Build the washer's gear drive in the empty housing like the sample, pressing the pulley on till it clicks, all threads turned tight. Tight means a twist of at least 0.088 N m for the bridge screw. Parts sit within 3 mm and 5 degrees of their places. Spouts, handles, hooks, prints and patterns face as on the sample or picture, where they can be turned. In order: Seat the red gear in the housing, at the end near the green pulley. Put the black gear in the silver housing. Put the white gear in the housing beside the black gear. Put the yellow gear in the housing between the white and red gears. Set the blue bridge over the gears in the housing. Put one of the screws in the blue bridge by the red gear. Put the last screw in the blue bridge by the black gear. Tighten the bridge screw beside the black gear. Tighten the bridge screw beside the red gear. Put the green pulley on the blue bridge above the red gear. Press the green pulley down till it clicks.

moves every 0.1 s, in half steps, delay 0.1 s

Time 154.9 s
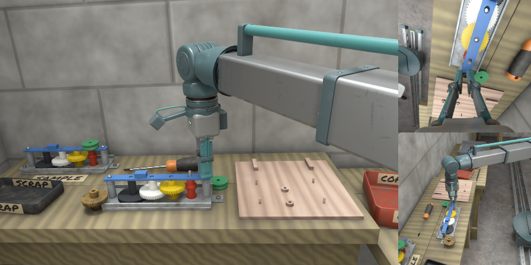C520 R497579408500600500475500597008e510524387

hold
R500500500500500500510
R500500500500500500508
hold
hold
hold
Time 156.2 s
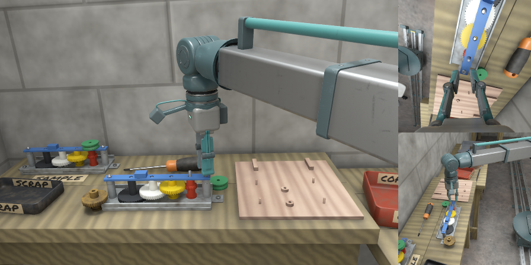C520 R498574410500600500472500596036e511519389

R541520584500436500500
R536564576500444500500
R522582547500464500500
R512576525
R505552508
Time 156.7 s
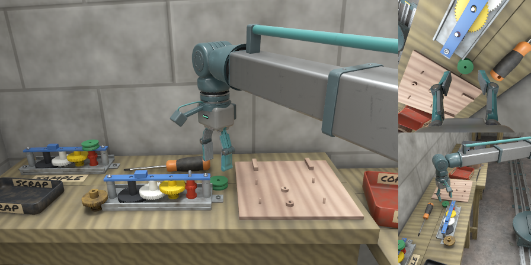C520 R504582423500600500442500581058e516525400

hold
hold
hold
hold
R499510497
R498522496
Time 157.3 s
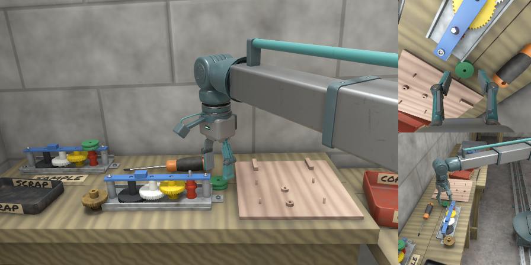C520 R504587423500600500440500580058e516531401

R497528498
R498528499
R500526500
R500524500
R500518500
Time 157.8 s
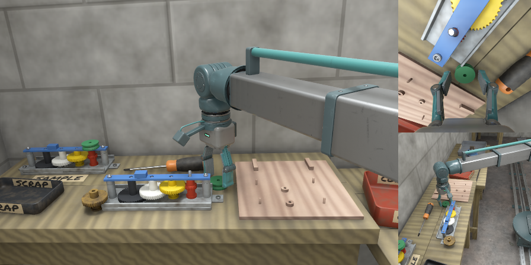C520 R504592423500600500440500580058e516535401

hold
hold
hold
R500500500500500500460
R500500500500500500460
R500500500500500500460
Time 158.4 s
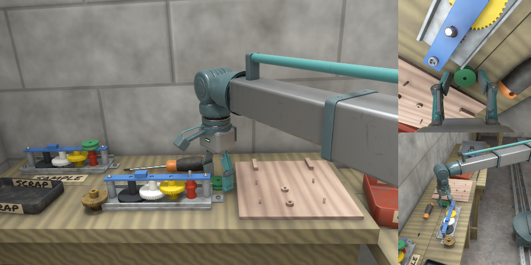C520 R504594423500600500440500580058e516537401

R500500500500500500460
R500500500500500500460
R500500500500500500490
R500496500500500500490
R500476500500500500490
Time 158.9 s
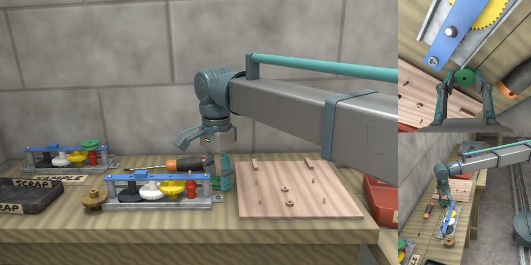C520 R504594423500600500440500580043e516537401

R500448500
R500414500
R498392499500502500500
R486396488500518500500
R470418473500538500500
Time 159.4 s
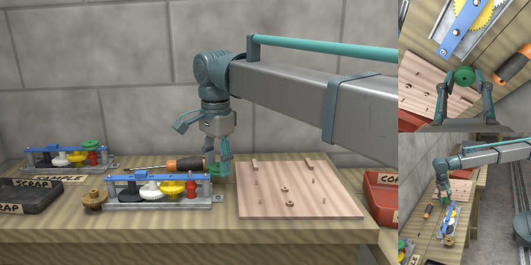C520 R504582423500600500441500580043e516527401

R452450457500562500500
R441476447500576500500
R439494444500582500500
R441504447499578502500
R455512459499560502500
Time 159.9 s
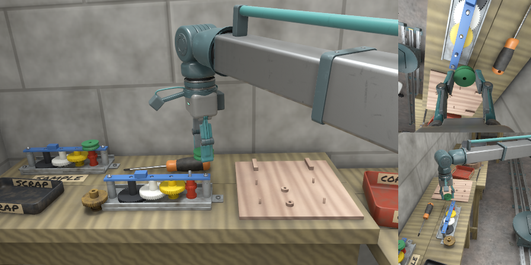C520 R494572414500600500483500599043e506517391

R470520473499538502500
R485518486
R493512493500508500500
hold
hold
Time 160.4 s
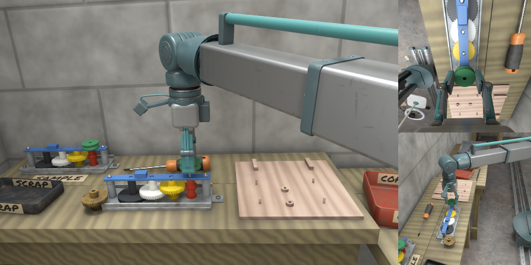C520 R489574409499600500505500600043e503520388

hold
R499504502
R499510502
R499514502
R500518500
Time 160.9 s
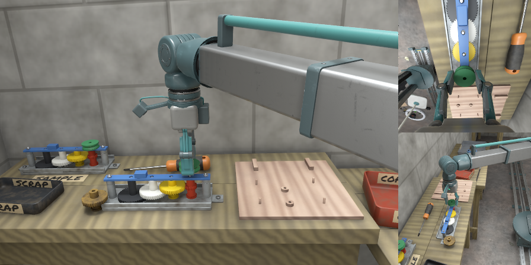C520 R488576409500600500506500600043e503520388

R500518500
R502518501
R502518501
R500518500
R500518500
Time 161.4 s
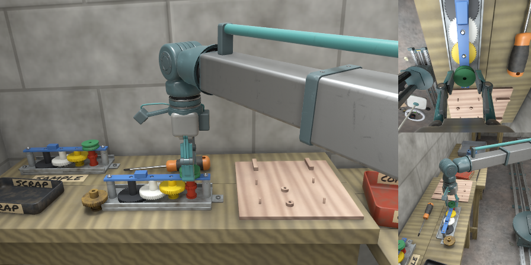C520 R488579409499600500506500600043e503523388

R500522500
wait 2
R500528500
R500532500
R500536500
R500540500
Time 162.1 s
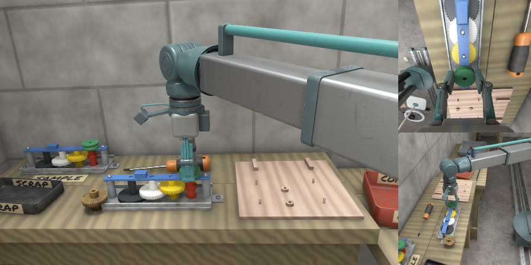C520 R488579409499600501506499600043e503524388

hold
hold
hold
hold
R499528502
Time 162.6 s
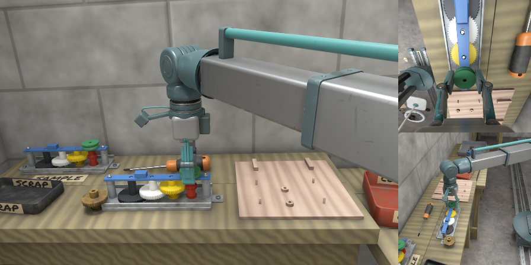C520 R489581409499600501506499600043e503525388

hold
R499520502498500499510
R499508502
R499504502
R499502502
